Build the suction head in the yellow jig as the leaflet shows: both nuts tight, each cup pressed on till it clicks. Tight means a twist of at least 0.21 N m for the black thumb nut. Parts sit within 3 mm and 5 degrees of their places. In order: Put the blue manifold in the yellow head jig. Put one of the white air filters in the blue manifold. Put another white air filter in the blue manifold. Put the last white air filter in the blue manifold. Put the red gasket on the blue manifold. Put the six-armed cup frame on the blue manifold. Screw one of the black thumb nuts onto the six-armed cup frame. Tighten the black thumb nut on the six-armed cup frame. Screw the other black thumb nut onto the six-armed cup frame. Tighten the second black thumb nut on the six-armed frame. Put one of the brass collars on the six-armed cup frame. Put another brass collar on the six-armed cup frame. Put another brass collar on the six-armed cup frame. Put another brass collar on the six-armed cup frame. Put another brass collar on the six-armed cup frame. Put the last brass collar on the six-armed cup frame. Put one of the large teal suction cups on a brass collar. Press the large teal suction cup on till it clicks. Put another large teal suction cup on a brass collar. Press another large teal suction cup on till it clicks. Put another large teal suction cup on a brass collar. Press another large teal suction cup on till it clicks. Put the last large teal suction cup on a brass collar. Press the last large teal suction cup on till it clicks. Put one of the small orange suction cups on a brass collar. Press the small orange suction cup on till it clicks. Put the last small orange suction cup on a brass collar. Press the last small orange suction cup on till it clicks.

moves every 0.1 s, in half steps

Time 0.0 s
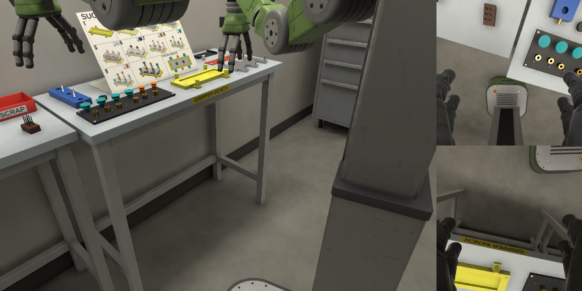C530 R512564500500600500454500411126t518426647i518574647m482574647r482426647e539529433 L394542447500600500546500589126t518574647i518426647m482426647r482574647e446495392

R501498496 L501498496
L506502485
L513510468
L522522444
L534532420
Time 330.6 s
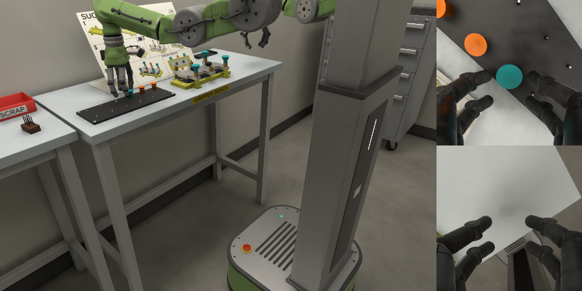C530 R538572597500600500598500518040t519472647i518528647m482528646r482472647e580529535 L416586502500600500503500400042t518529647i518471646m482471646r482529646e485530466

hold
hold
Lt500497500i500503500m500502500r500498500
Lt500491500i500508500m500508500r500492500
Lt500488500i500512500m500512500r500489500
Lt500495500i500505500m500505500r500495500
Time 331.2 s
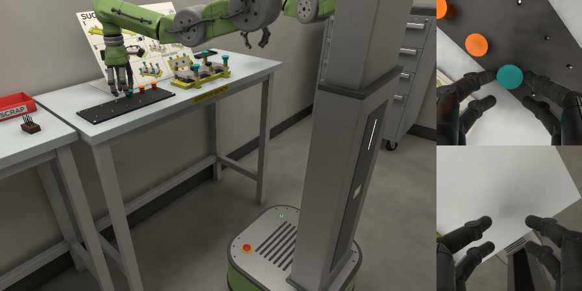C530 R538572597500600500598500518040t519472647i518528647m482528646r482472647e580529535 L417586502500600500503500400029t518522647i518477647m482477647r482523646e485530466

Lt500490496i500515495m500514495r500486495
Lt500478489i500533484m500529485r500471485
Lt500467481i500545471m500541473r500459473
Li500545472m500531479r500469480
Lt500468483i500544473m500527483r500473483
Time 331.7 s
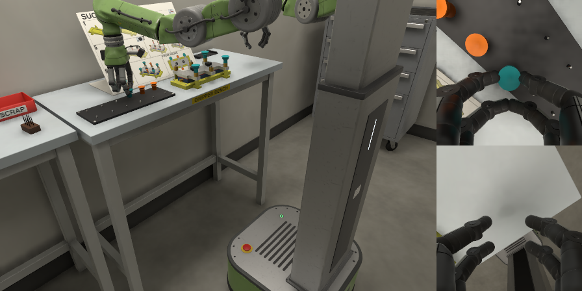C530 R538572597500600500598500518040t519472647i518528647m482528646r482472647e580529535 L417586502500600500503500400019t518517644i518482644m482495639r482505639e485530466

Li500542475r500473484
hold
Lt500473486i500539477m500526484r500475484
Lt500476488i500536480m500523486r500477486
Lt500477489i500533482m500521488r500480488
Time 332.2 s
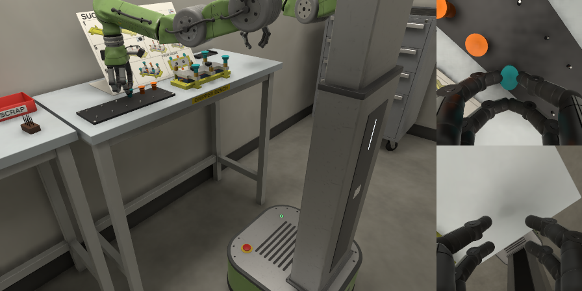C530 R538572597500600500598500518040t519472647i518528647m482528646r482472647e580529535 L417586502500600500503500400015t518515644i518484644m482495641r482505640e485530466

L501496498t500479490i500531484m500519489r500482490
L502480499t500480491i500529486m500518491r500483491
L504460501t500480491i500528487m500516491r500484492
L508442507t500481492i500527487m500515492r500485492
L516434517t500482492i500526488m500514492r500486493
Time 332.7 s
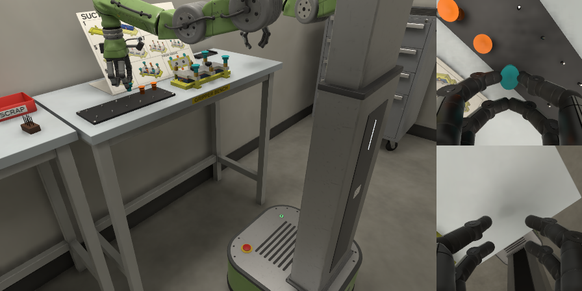C530 R538572597500600500598500518040t519472647i518528647m482528646r482472647e580529535 L417579503500600501503501400016t518516645i518484645m482495641r482505641e485528467

L526438533t500483492i500525488m500513493r500487493
L537446546t500483493i500524490m500512494r500489494
L549458562t500484493i500523490m500511494
L557468575m500511495r500490495
L567482586i500522490m500510495e519490537
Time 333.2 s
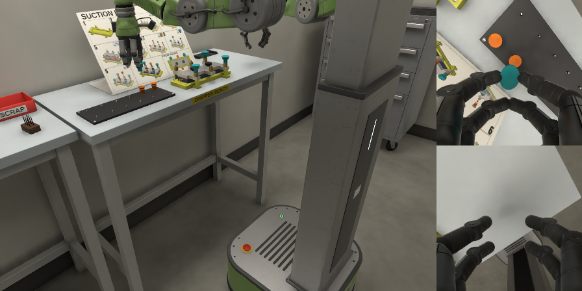C530 R538572597500600500598500518040t519472647i518528647m482528646r482472647e580529535 L427567516500600500503500400017t518516645i518483645m482495641r482505641e488523472

L573490594t500485494i500522491r500491496e520490539
L577496599
L577498599i500521491m500509495
L572502590t500485494m500508496r500492496
L561508576t500486494i500520492
